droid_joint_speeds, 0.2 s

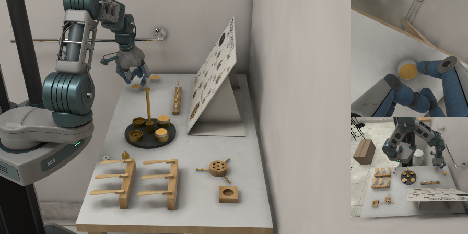R joints -22 -85 31 97 2 38 5, 83 523 41, -5 24 -97, -18 95 25, 0, tips 0 26 122, 30 0 159, 0 41 158, -29 0 159. Torso joints 574. Base. Camera 1058 -693 803, -47 72 -52, 85 53 -3

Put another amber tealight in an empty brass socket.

[-0.19, 0.18, -0.04, -0.22, 0.06, 0.50, -0.23, 0.72, 0.000, -0.172, 0.113, 0.021, 0.000, -0.001, 0.000, 0.021, 0.000, -0.022, 0.000, -0.001, 0.000, 0.000, 0.000, 0.00]
